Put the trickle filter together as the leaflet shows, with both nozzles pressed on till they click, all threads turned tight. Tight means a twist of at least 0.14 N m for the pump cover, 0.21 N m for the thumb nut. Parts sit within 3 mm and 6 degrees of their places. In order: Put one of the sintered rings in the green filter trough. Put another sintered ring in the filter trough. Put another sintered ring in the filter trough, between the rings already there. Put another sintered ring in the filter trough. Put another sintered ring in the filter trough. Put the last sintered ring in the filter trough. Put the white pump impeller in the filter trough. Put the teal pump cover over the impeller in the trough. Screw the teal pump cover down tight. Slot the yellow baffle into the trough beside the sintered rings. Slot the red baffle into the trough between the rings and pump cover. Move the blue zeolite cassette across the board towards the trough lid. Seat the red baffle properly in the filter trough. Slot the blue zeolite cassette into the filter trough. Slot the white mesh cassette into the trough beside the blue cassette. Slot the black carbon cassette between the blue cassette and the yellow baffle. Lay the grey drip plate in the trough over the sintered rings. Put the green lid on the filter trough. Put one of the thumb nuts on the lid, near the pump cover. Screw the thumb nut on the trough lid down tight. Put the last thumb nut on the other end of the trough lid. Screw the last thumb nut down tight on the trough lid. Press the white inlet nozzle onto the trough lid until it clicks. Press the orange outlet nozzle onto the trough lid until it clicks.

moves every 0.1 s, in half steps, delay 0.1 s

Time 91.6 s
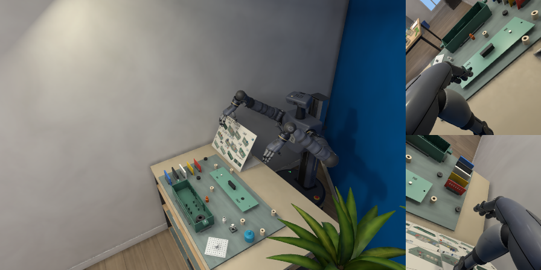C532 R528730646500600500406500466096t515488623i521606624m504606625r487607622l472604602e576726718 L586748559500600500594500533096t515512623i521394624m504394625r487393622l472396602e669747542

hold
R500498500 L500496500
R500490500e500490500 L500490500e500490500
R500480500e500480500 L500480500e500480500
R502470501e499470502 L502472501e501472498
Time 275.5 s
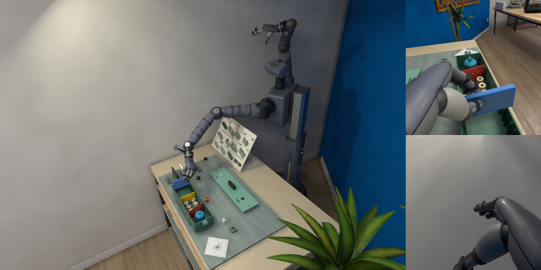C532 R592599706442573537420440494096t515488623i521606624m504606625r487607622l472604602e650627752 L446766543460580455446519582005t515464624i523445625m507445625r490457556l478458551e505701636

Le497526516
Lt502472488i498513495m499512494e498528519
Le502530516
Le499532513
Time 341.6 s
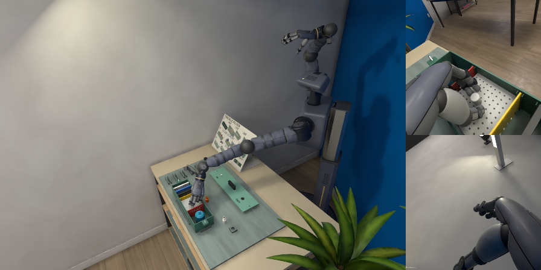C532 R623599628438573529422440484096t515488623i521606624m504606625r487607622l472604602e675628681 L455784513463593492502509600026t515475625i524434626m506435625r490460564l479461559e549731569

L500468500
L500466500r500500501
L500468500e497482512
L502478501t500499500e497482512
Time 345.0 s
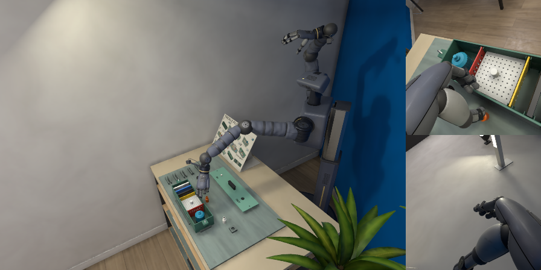C532 R623599628438573529422440484096t515488623i521606624m504606625r487607622l472604602e675628681 L471776522494598519520483596034t515477624i524428626m506429625r490460566l479461559e546697573

L542508523518526485500e504472500
L542508523517526487500e505474503
L544508524516526489500e505474503
L544508524515528490500e505476503
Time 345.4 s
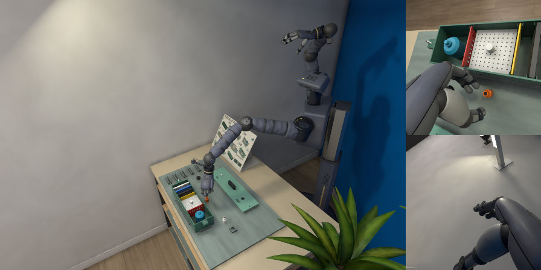C532 R623599628438573529422440484096t515488623i521606624m504606625r487607622l472604602e675628681 L482778528511594533536466587034t515477624i524428626m506429625r490460566l479461559e548689573

L544510524516528493500e506476501
L544508524516526496500e507472500
L544508524514526499500e508468498
L544508524514526504500e510464492
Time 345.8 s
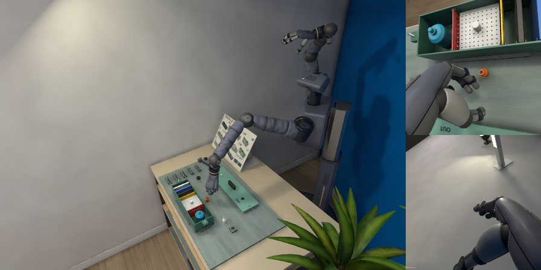C532 R623599628438573529422440484096t515488623i521606624m504606625r487607622l472604602e675628681 L492779533521589540551456573034t515477624i524428626m506429625r490460566l479461559e549683574

L546510525515526506500e512462488
L547508523511524509500e512462491
L546508525507524511500e513462494
L546508528502522513500e516462500
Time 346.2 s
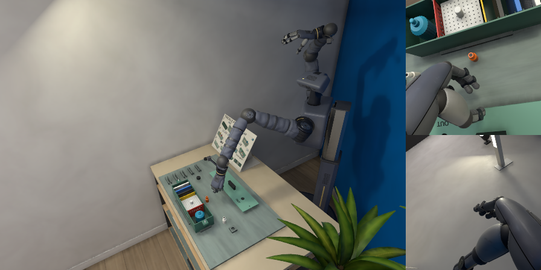C532 R623599628438573529422440484096t515488623i521606624m504606625r487607622l472604602e675628681 L502781539522587543566454559034t515477624i524428626m506429625r490460566l479461559e552675572

L546508528496520514500e519462504
L545506526487518513500e520460505
L543506525481516512500
L537504524478514510500
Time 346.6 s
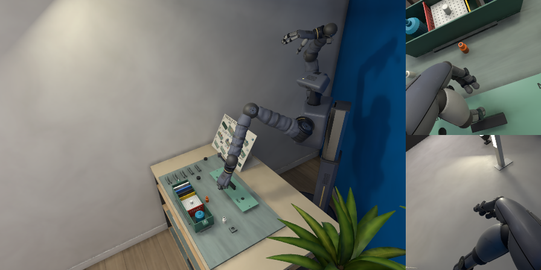C532 R623599628438573529422440484096t515488623i521606624m504606625r487607622l472604602e675628681 L511783544518592533578466553034t515477624i524428626m506429625r490460566l479461559e556666572

L533504522474512508500e517482534
L532506521470512508500
L529506522465514512500e522562671
L523502523461516519500e540584684
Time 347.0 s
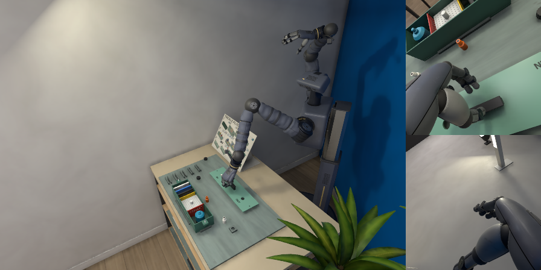C532 R623599627438573529422440484096t515488623i521606624m504606625r487607622l472604602e675628681 L517784547515598515583479551034t515478624i524428626m506429625r490460566l479461559e559666582

L522502522462516521500e552594656
L514502511476510514500
hold
L499500497499500502500
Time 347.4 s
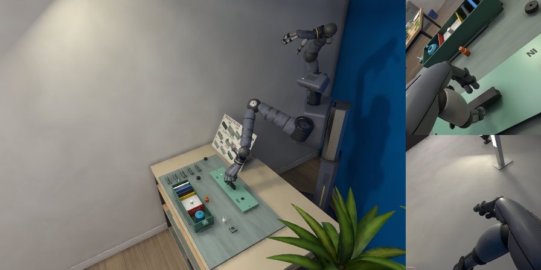C532 R624599629438573529422440485096t515488623i521606624m504606625r487607622l472604602e675628681 L521784550504600492589500546034t515478624i524428626m506429625r490460566l479461559e567682613

hold
hold
hold
hold
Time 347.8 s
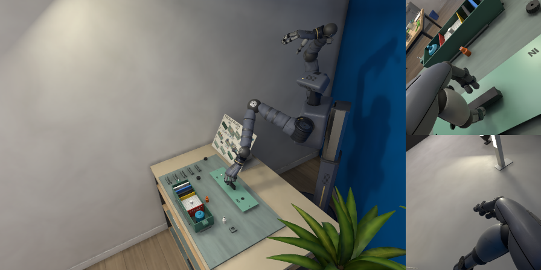C532 R623599628438573529422440484096t515488623i521606624m504606625r487607622l472604602e675628681 L521785550504600492589500546034t515478624i524428626m506429625r490460566l479461559e568683614

L499514497e491504492
L499528497e485512486
L501532498501500498500
L500528500
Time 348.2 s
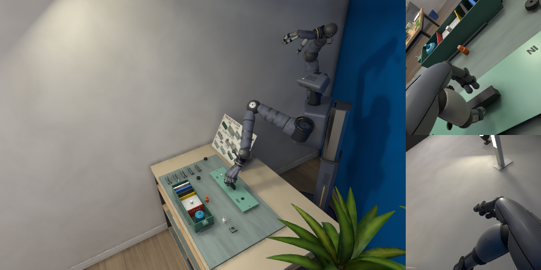C532 R623599628438573529422440484096t515488623i521606624m504606625r487607622l472604602e675628681 L521788549504600492589500546034t515478624i524428626m506429625r490460566l479461559e566684612

L499524502e490518494
L502522501e489514491
L503514499
hold
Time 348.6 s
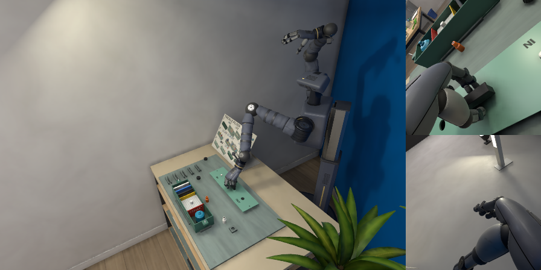C532 R623599628438573529422440484096t515488623i521606624m504606625r487607622l472604602e675628681 L521793549505600492589500546034t515478624i524429626m506429625r490460566l479461559e564688611

hold
Lt500495500i500504500m500503500
Lt500494500i500505500m500504500
Li500506500m500504500
Lt500495500i500506500m500504500
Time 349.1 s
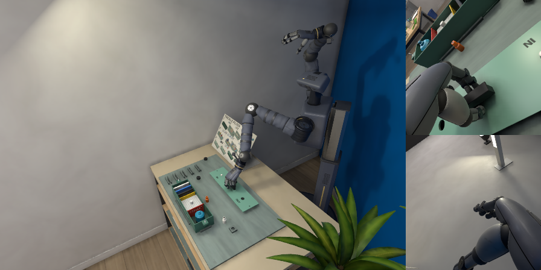C532 R623599628438573529422440484096t515488623i521606624m504606625r487607622l472604602e675628681 L521793549504600492589500546028t515474624i524431626m506431625r490460566l479461559e564688611

Lt500496500i500506500m500504500
Lt500496500i500506500m500504500
Lt500496500i500506500m500504500
Lt500496500i500506500m500504500
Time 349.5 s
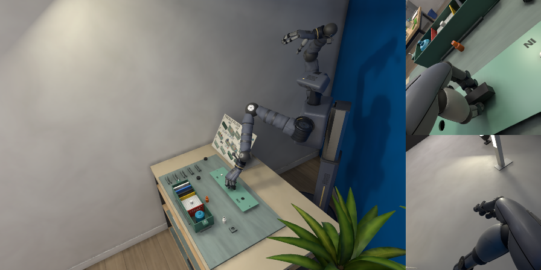C532 R623599628438573529422440484096t515488623i521606624m504606625r487607622l472604602e675628681 L521793549504600492589500546017t515469624i524438626m506436625r490460566l479461559e564688611

Lt500501500i500506500m500504501
Li500501499m500504500
Lm500505500
Lm500505499
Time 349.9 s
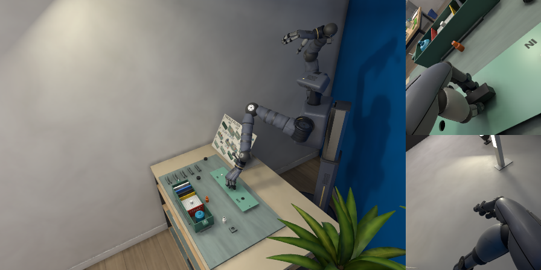C532 R623599628438573529422440484096t515488623i521606624m504606625r487607622l472604602e675628681 L521793550504600492589500546013t515470625i524442626m506442625r490460566l479461559e564688611

Lt500497500i500501500m501500500
Lt501487496i499506498m500504497r500500499l500500499
Lt502476492i498511496m500508495r500500497l500500498
Lt503471488i497514494m499513493l501500497
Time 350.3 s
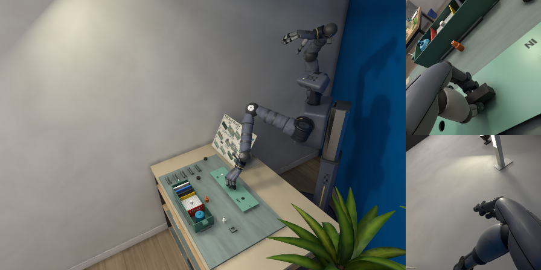C532 R623599628438573529422440484096t515488623i521606624m504606625r487607622l472604602e675628681 L521794550504600492589500546009t515467624i524443625m506443625r490460565l479461558e564688611

L498498499r500500497
L500486500r500500497l501499497e501478491
L500474500r500500497e500460481
L500476500r500500497l500500498
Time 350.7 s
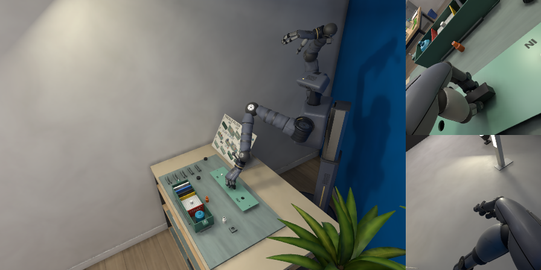C532 R623599628438573529422440484096t515488623i521606624m504606625r487607622l472604602e675628681 L521792550504600492589500546008t516467624i524443625m507443625r490460561l479461555e564687611

L500486500r500499497l500500498
hold
hold
L488484493r500499498l500499498e494478478
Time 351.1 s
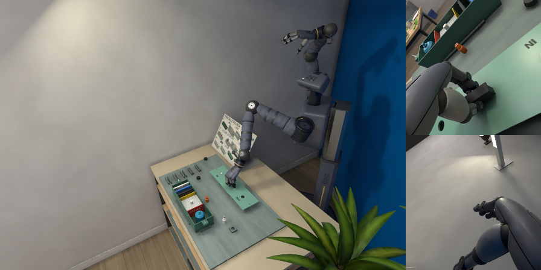C532 R623599628438573529422440484096t515488623i521606624m504606625r487607622l472604602e675628681 L521790549504600492589500546008t516467624i524443625m507443625r490459558l479460553e564682609

L471470483e487458455
L446464470e479452434
L427466462r499499499l500499499e474456417
L414468456
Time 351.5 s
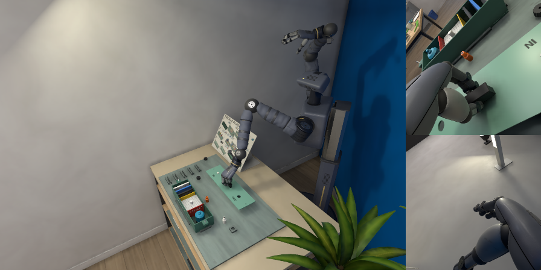C532 R623599628438573529422440484096t515488623i521606624m504606625r487607622l472604602e675628681 L512784545504600492589500546008t516467624i524443625m507443625r490459556l479459551e561676601

L411470454
L409470453
L413472455
L427476462501500503500
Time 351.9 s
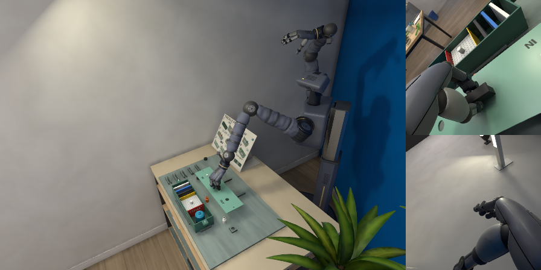C532 R623599628438573529422440484096t515488623i521606624m504606625r487607622l472604602e675628681 L493779535505600492589499546008t516466624i524443625m507443625r490458556l478459551e556669579

L440480467
L446480473e490514454
L440480472e488526474
L429478467e482540480
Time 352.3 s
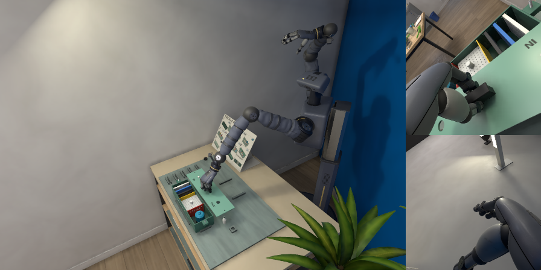C532 R623599627438573529422440484096t515488623i521606624m504606625r487607622l472604602e675628681 L480775528504600493589499546008t516467624i524443625m507443625r490458556l478459551e553670563

L433478467e484540476
L450482475e487532483
L471488485
hold
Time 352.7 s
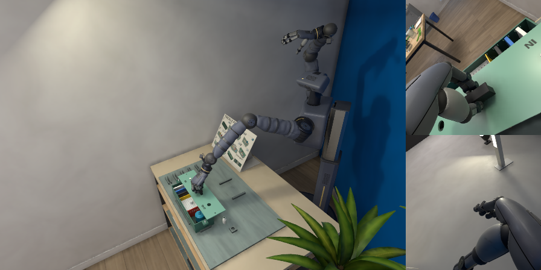C532 R623599628438573529422440484096t515488623i521606624m504606625r487607622l472604602e675628681 L467772522504600493589499546008t516466624i524443625m507443625r490458556l478459551e550678558

hold
hold
L498496499
L481498489
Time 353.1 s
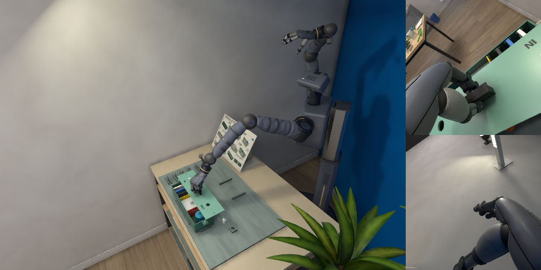C532 R623599628438573529422440484096t515488623i521606624m504606625r487607622l472604602e675628681 L467771522504600493589500546008t516466624i524443625m507443625r490458556l478459551e550679558

L461498479
L451498473499502502500
L449500472
L459502478
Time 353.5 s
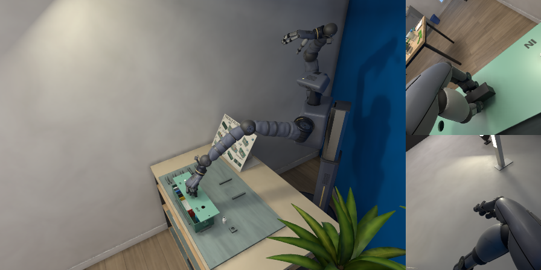C532 R623599628438573529422440484096t515488623i521606624m504606625r487607622l472604602e675628681 L457772516503600492589500545008t516466624i524443625m507443625r490458556l478459551e547691553

L475504487
L489502496
hold
hold
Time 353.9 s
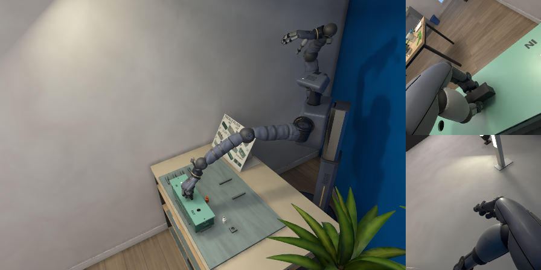C532 R623599628438573529422440484096t515488623i521606624m504606625r487607622l472604602e675628681 L453773515503600492589500545008t516466624i524443625m507443625r490458556l478459551e546698551

hold
L502498501502500501500
L503502499
L503502499
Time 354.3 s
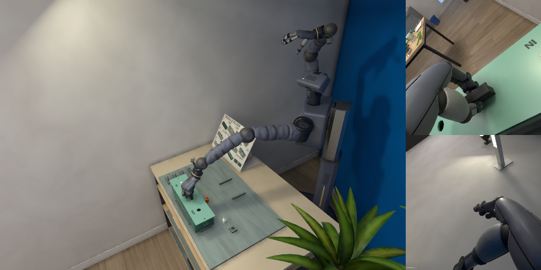C532 R623599628438573529422440484096t515488623i521606624m504606625r487607622l472604602e675628681 L454773515503600493589501545008t516466624i524443625m507443625r490458556l478459551e546698551

L502504501
L502506501
L502508501
hold
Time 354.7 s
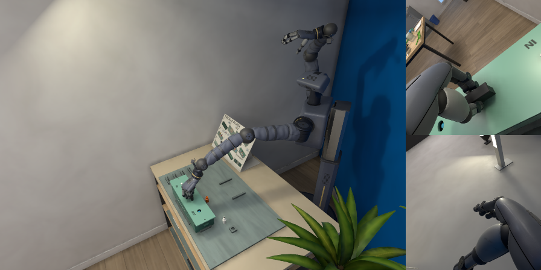C532 R623599628438573529422440484096t515488623i521606624m504606625r487607622l472604602e675628681 L454775515503600493589501545008t516466624i524443625m507443625r490458556l478459551e546698551

hold
hold
hold
hold
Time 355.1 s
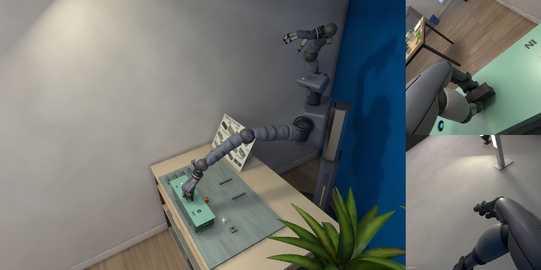C532 R623599628438573529422440484096t515488623i521606624m504606625r487607622l472604602e675628681 L454775515503600493589501545008t516466624i524443625m507443625r490458556l478459551e546699552

hold
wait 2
L502502501
L502510501
L502512501
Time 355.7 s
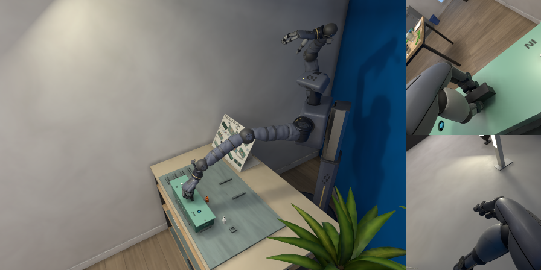C532 R623599628438573529422440484096t515488623i521606624m504606625r487607622l472604602e675628681 L454776515503600493589501545008t516466624i524443625m507443625r490458556l478459551e546699552

L502510501
hold
hold
hold
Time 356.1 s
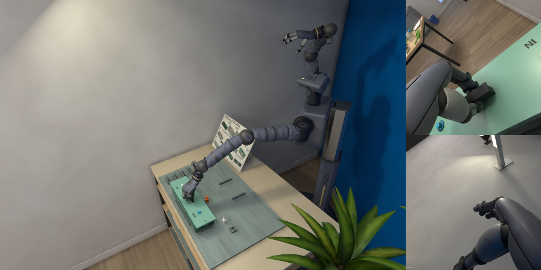C532 R623599628438573529422440484096t515488623i521606624m504606625r487607622l472604602e675628681 L454778515503600493589501545009t516467624i524443625m506443625r490458556l478459551e546701552

Lt502486496i498507498m499506498
Lt500501500i500501500m500501500
Lt500502500i500499500m500499500
L500498500t500502499i500498499m500498499
Lt500503499i500496499m500496499
Lt500507500i500491500m500491500r500501502l500501501
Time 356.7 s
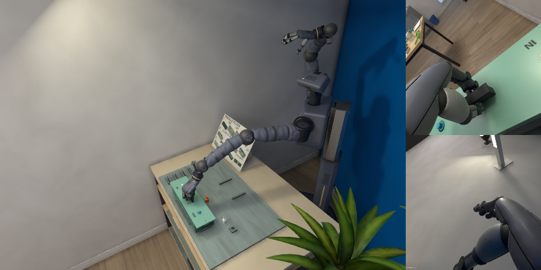C532 R623599628438573529422440484096t515488623i521606624m504606625r487607622l472604602e675628681 L454778515503600493589501545014t515470624i524441625m506441625r490458556l478459551e546701552

L502500501r500502506l501502505
Lt500503501r500500505l500501504
L500486500i500498500m500498500r500500503l500501503
L500470500r500500502l500501504
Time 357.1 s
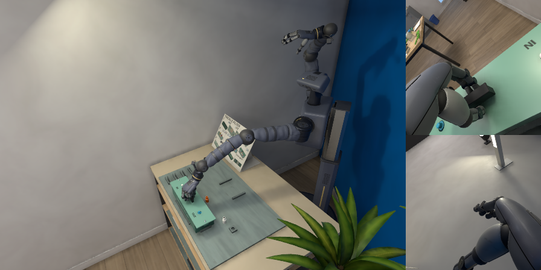C532 R623599628438573529422440484096t515488623i521606624m504606625r487607622l472604602e675628681 L454778515503600493589501545028t515476624i524433625m507433625r490459561l478460555e546701552

L502460501r500500502l501501504
L503460506r500500502
L506466536490502506500r500500502
L511474567477508512500t500504499i500496500m500496500r500500502
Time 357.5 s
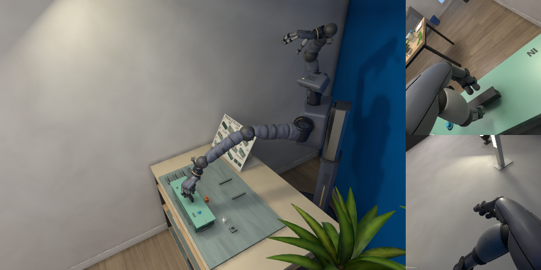C532 R623599628438573529422440484096t515488623i521606624m504606625r487607622l472604602e675628681 L454770516502600493589501545028t515475625i524432625m507432625r490459563l479461559e546695553

L517490596466520517500t500508499i500492500m500492500r500500502l500500501
L521508610462532521500t500507500
L523522614467544525500r500501501
L525528610475554522500e524506593
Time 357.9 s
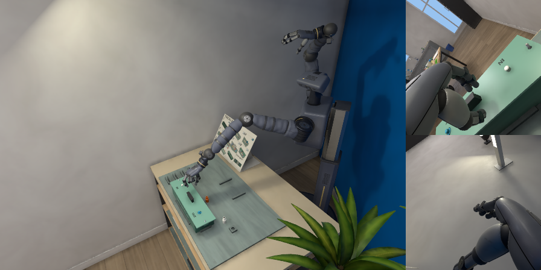C532 R623599628438573529422440485096t515488623i521606624m504606625r487607622l472604602e675628681 L457769536485594470594523525042t515482624i524425625m507425625r490459566l478461560e549686577

L523530607490562517500e516506556
L521532606504568509500e505500515
L518530592519566495500e490482457
L511528579526562483500e481484426
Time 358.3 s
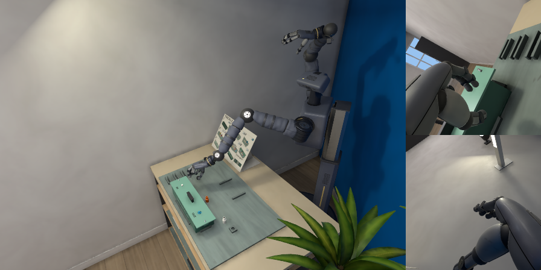C532 R623599628438573529422440484096t515488623i521606624m504606625r487607622l472604602e675628681 L462776561463591482591533476044t515483624i524424625m507424625r490460566l478461560e552686588

L506524569524558475500e480504432
L502528555513550466500e483534466
L499532546503544460500e486564496
L498534543498540460500e486592508
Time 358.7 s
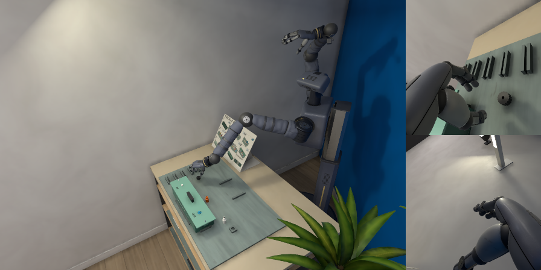C532 R623599627438573529422440484096t515488623i521606624m504606625r487607622l472604602e675628681 L463781574479598503584520449044t515483624i524424625m507424625r490460566l478461560e549688580

L501540533494530466500e490594506
Re499500502 L502542520492520479500e496578500
L500528507495510492500e498548499
L499510502498504499500e501516498
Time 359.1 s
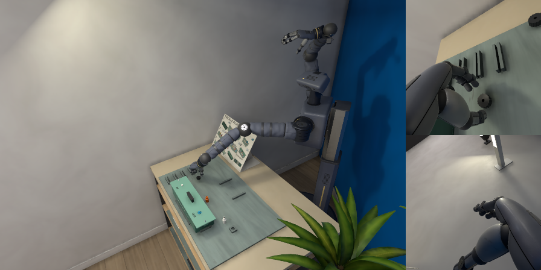C532 R623599628438573529422440484096t515488623i521606624m504606625r487607622l472604602e675628681 L464790580500600500573500432044t515483624i524424625m507424625r490460566l478461560e547706582

Le499500497
L500496500
hold
hold
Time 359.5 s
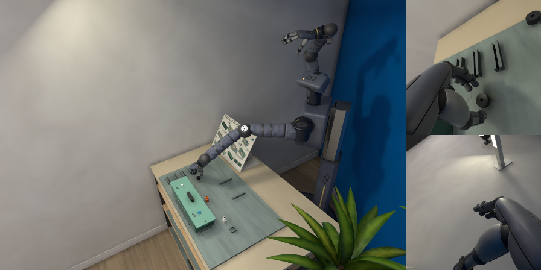C532 R623599628438573529422440484096t515488623i521606624m504606625r487607622l472604602e675628680 L464790580500600500573500432044t515483624i524424625m507424625r490460566l478461560e547708581

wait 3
L500500500
hold
hold
L496512500e501520498
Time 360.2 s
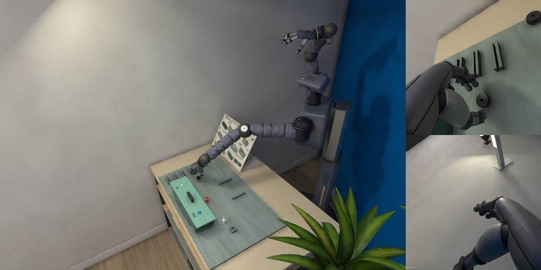C532 R623599628438573529422440484096t515488623i521606624m504606625r487607622l472604602e675628680 L464790580500600500573500432044t515483624i524424625m507424625r490460566l478461560e547708581

L495524501e501538498
L496530502e500540496
L497526501t500494500i500504500m500504500e500530493
L498524499t500493500e501528494
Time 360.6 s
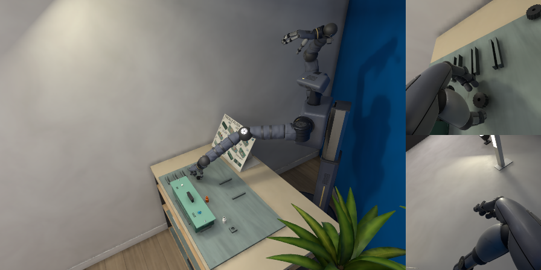C532 R623599628438573529422440484096t515488623i521606624m504606625r487607622l472604602e675628681 L463795580500600500573500431043t515483624i524424625m507424625r490460566l478461560e547714581

L500520500i500504500m500504500e502524497
L502512501500502500500t500495500i500504500m500504500e501520498
L502504501500504500500t500496500i500504500m500504500
Lt500496500i500504500m500504500
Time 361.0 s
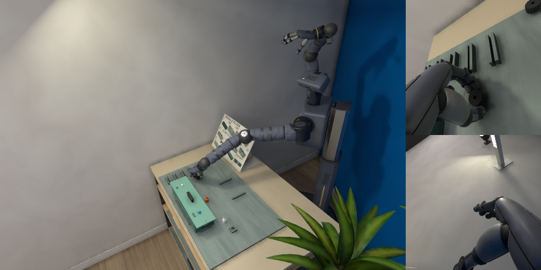C532 R623599628438573529422440484096t515488623i521606624m504606625r487607622l472604602e675628681 L463798580500600500572500431031t515476625i524430625m507430625r490460566l478461560e548719580

Lt500495500i500504500m500504500
Lt500495500i500504500m500504500
Lt500499499i499500500m500505500
L498500499t500493498i499502499m500502499
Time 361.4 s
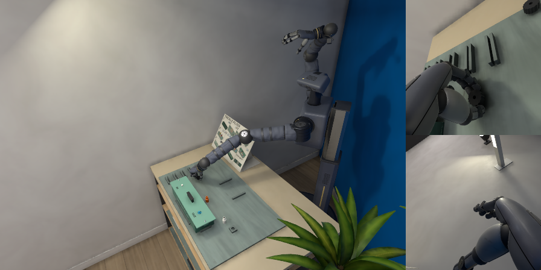C532 R624599628438573529422440484096t515488623i521606624m504606625r487607622l472604602e675628681 L463798580500600500572500430025t515474625i524433625m507434626r490460566l478461560e548719580

L498480499t501485496i499506499m499505498r500499498l501499498
L500456496500498500500t502479494i499509498m499507497r500500497
L502430480500492500500t501484496i499507498m500506497r500500497l501500497
L506420459500486500500i499509497m500507497r500500497l501500497
